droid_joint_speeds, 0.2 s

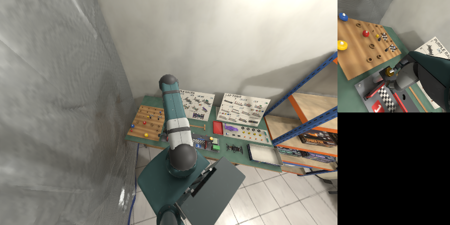R joints 31 69 131 -58 1, 373 -170 125, 1 0 -100, 85 -52 1, 18, tips 16 24 124, 14 73 126, 6 43 74. Torso joints 910. Base. Camera -4 125 1053, 45 -38 -81, -65 -76 0

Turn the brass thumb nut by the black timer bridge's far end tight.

[-0.24, -0.05, -0.17, 0.18, -0.02, 0.87, 0.000, 0.000, 0.000, 0.000, -0.005, -0.005, 0.000, 0.000, 0.000, 0.000, 0.000, 0.000, 0.01]
